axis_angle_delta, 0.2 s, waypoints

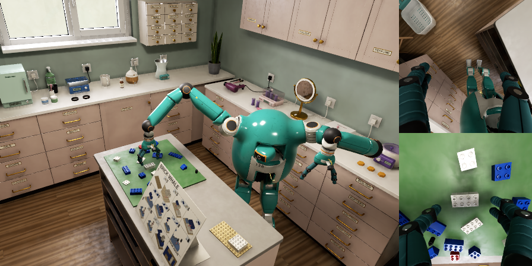R 103 -704 69, 1 0 -100, 64 -77 1, 92, tips 0 -55 145, 12 54 146, -12 54 146. L 399 183 266, 0 0 -100, 0 -100 0, 126, tips 0 75 145, 12 -74 147, -12 -74 147. Base. Camera 1511 -339 1105, -86 -4 -50, -8 100 5

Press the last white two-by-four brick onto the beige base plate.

right position: 0.0 -0.1 -2.4; gripper: 6.8; thumb: 0.0 1.5 0.0; index: 0.0 -1.3 0.0; middle: 0.0 -1.3 0.0
left position: 0.0 0.0 0.0
